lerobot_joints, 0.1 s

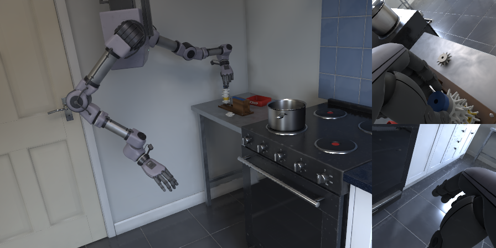R joints -52 6 103 113 24 -65, 116 -285 757, 31 9 -95, 66 -74 15, 96, tips 15 -12 123, 26 105 124, 5 106 125, -16 106 122, -40 102 103. L joints 52 33 33 54 -104 -111, 520 501 1002, 0 0 -100, -4 100 0, 28, tips 15 -24 124, 22 -67 125, 5 -66 125, -11 -40 66, -27 -38 59. Torso joints 598. Camera 246 -1554 1476, -1 94 -33, 99 -3 -10
{"right_j1.pos": -51.6, "right_j2.pos": 5.9, "right_j3.pos": 103.2, "right_j4.pos": 112.8, "right_j5.pos": 24.4, "right_j6.pos": -64.6, "right_grip.pos": 100, "right_thumb_x.pos": 15.0, "right_thumb_y.pos": -12.1, "right_thumb_z.pos": 123.1, "right_index_x.pos": 25.9, "right_index_y.pos": 105.4, "right_index_z.pos": 124.4, "right_middle_x.pos": 5.0, "right_middle_y.pos": 106.3, "right_middle_z.pos": 125.3, "right_ring_x.pos": -16.1, "right_ring_y.pos": 106.2, "right_ring_z.pos": 121.7, "right_little_x.pos": -39.7, "right_little_y.pos": 102.0, "right_little_z.pos": 103.2, "left_j1.pos": 51.9, "left_j2.pos": 32.9, "left_j3.pos": 32.6, "left_j4.pos": 53.8, "left_j5.pos": -104.0, "left_j6.pos": -110.8, "left_grip.pos": 29, "left_thumb_x.pos": 14.9, "left_thumb_y.pos": -23.5, "left_thumb_z.pos": 124.3, "left_index_x.pos": 22.3, "left_index_y.pos": -67.2, "left_index_z.pos": 125.1, "left_middle_x.pos": 5.0, "left_middle_y.pos": -66.4, "left_middle_z.pos": 125.0, "left_ring_x.pos": -11.3, "left_ring_y.pos": -40.1, "left_ring_z.pos": 65.8, "left_little_x.pos": -27.1, "left_little_y.pos": -37.6, "left_little_z.pos": 59.3, "t1.pos": 597.6}

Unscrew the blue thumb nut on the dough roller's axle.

{"right_j1.pos": -51.6, "right_j2.pos": 5.9, "right_j3.pos": 103.2, "right_j4.pos": 112.9, "right_j5.pos": 24.4, "right_j6.pos": -64.6, "right_grip.pos": 100, "right_thumb_x.pos": 15.0, "right_thumb_y.pos": -12.0, "right_thumb_z.pos": 123.1, "right_index_x.pos": 25.9, "right_index_y.pos": 105.4, "right_index_z.pos": 124.4, "right_middle_x.pos": 5.0, "right_middle_y.pos": 106.3, "right_middle_z.pos": 125.3, "right_ring_x.pos": -16.1, "right_ring_y.pos": 106.2, "right_ring_z.pos": 121.8, "right_little_x.pos": -39.7, "right_little_y.pos": 102.0, "right_little_z.pos": 103.2, "left_j1.pos": 51.6, "left_j2.pos": 32.9, "left_j3.pos": 33.1, "left_j4.pos": 54.0, "left_j5.pos": -104.1, "left_j6.pos": -110.5, "left_grip.pos": 26, "left_thumb_x.pos": 15.1, "left_thumb_y.pos": -22.5, "left_thumb_z.pos": 124.3, "left_index_x.pos": 22.2, "left_index_y.pos": -62.5, "left_index_z.pos": 125.0, "left_middle_x.pos": 5.0, "left_middle_y.pos": -61.7, "left_middle_z.pos": 125.0, "left_ring_x.pos": -11.4, "left_ring_y.pos": -40.1, "left_ring_z.pos": 65.9, "left_little_x.pos": -27.4, "left_little_y.pos": -37.7, "left_little_z.pos": 58.8, "t1.pos": 597.6}
